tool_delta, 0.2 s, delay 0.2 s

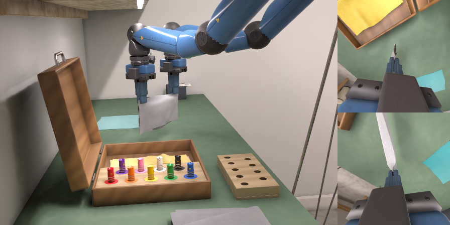R 10 268 1568, 0 100 0, -82 0 57, 3. L -105 267 1406, 0 100 0, -82 0 57, 3. Base. Camera 449, -1 22 98, 100 4 0

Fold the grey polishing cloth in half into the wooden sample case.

R534468499500503518502 L532501500500500519502 B500500500
